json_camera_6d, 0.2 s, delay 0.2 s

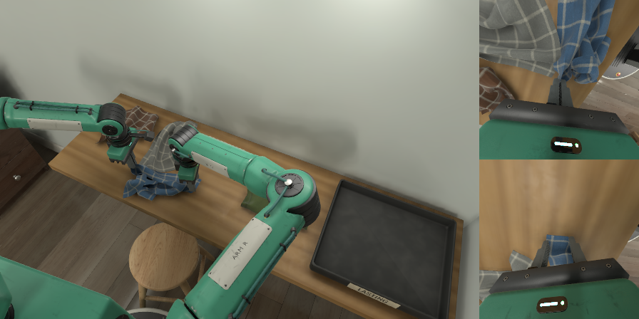R -149 73 1075, 0 59 80, -13 80 -59, 40. L -352 13 1075, 0 59 80, -23 78 -58, 3. Base. Camera 927, 0 -60 -80
{"right": {"position": [-0.149, 0.073, 1.075], "rotation": [0.992, 0.101, -0.078, -0.128, 0.798, -0.589], "gripper": 0.040}, "left": {"position": [-0.352, 0.013, 1.075], "rotation": [0.974, 0.180, -0.137, -0.226, 0.784, -0.578], "gripper": 0.003}, "base": [0.000, 0.000, 0.000]}

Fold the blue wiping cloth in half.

{"right": {"position": [-0.151, 0.075, 1.075], "rotation": [0.991, 0.108, -0.083, -0.136, 0.797, -0.589], "gripper": 0.043}, "left": {"position": [-0.352, 0.013, 1.075], "rotation": [0.974, 0.180, -0.138, -0.227, 0.784, -0.578], "gripper": 0.001}, "base": [0.000, 0.000, 0.000]}
